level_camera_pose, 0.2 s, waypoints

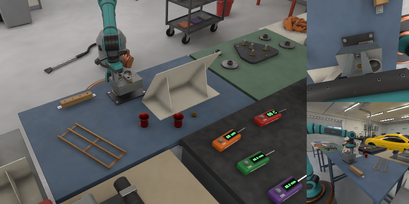R -213 902 1334, 0 100 0, -58 0 81, 17. Base. Camera 1030, 0 62 78, 100 0 0
R447725583500600500442500581017 B500500500

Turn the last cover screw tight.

R447726583500600500406500534017
